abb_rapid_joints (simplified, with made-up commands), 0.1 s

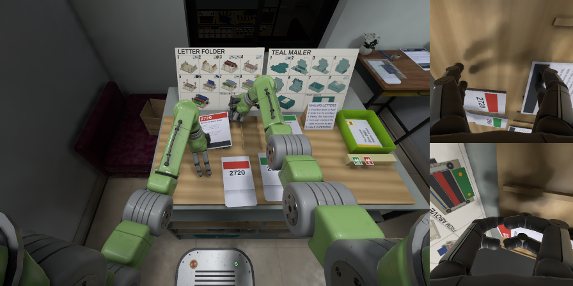R joints -1 47 12 32 52 -88 -162, 749 -82 55, 29 43 -86, -95 -1 -33, 0, tips 0 0 147, 18 11 108, -18 11 108, -18 -11 108. L joints -13 -4 62 48 66 -139 -107, 501 42 47, -10 -20 -98, 99 3 -11, 126, tips 18 74 146, 18 -74 147, -18 -74 146, -18 74 146. Torso joints 735. Base. Head 0 55. Camera 108 0 721, 57 0 -82, 0 -100 0
T_ROB_R: MoveAbsJ [-0.9,47.5,11.6,32.3,51.7,-87.7,-161.7], v10, fine, tool0;
T_ROB_R: g_MoveTo 0.0;
T_ROB_R: Set_thumb [-0.3,0.1,146.7];
T_ROB_R: Set_index [18.4,11.3,108.1];
T_ROB_R: Set_middle [-18.4,11.4,108.4];
T_ROB_R: Set_ring [-18.4,-10.7,108.3];
T_ROB_L: MoveAbsJ [-13.5,-3.8,61.8,48.0,65.9,-138.6,-107.3], v10, fine, tool0;
T_ROB_L: g_MoveTo 126.1;
T_ROB_L: Set_thumb [18.4,74.0,146.4];
T_ROB_L: Set_index [18.4,-74.1,146.8];
T_ROB_L: Set_middle [-18.4,-74.1,146.5];
T_ROB_L: Set_ring [-18.4,74.4,146.2];
Set_torso [735.1];
Set_base [0.0,0.0,0.0];
Set_head [0.0,55.0];

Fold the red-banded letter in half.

T_ROB_R: MoveAbsJ [-1.0,48.7,9.7,31.1,51.1,-85.6,-163.2], v80, fine, tool0;
T_ROB_R: Set_thumb [-0.3,0.3,146.6];
T_ROB_R: Set_index [18.4,11.2,108.5];
T_ROB_R: Set_middle [-18.4,10.6,108.8];
T_ROB_R: Set_ring [-18.4,-10.7,108.6];
T_ROB_L: MoveAbsJ [-13.5,-3.7,61.1,48.2,65.3,-137.9,-107.9], v30, fine, tool0;
T_ROB_L: Set_thumb [18.4,73.2,146.4];
T_ROB_L: Set_index [18.4,-73.8,146.9];
T_ROB_L: Set_middle [-18.4,-73.8,146.5];
T_ROB_L: Set_ring [-18.4,73.7,146.2];
